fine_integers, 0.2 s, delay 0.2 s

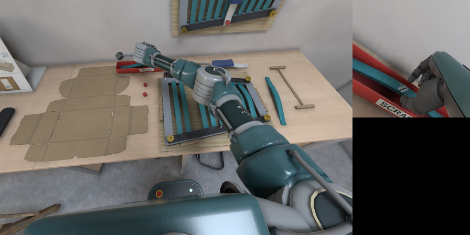R 780 100 39, 31 2 -95, 95 2 31, 16, tips 15 25 125, 15 67 125, 7 44 74, -10 40 66, -22 39 59. Base. Head -6 60. Camera 121 -7 534, 49 -5 -87, -10 -100 0
78034,10022,3930,20355,20821,3406,1580,1480,2467,12474,1472,6737,12542,654,4356,7443,-967,4029,6566,-2152,3926,5941,0,0,0,-995,10511

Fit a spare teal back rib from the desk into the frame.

77238,10006,7425,20558,21029,3073,1393,1481,2627,12477,1474,6632,12543,646,4350,7446,-970,4031,6549,-2106,3901,5920,-2,6,0,-994,10506
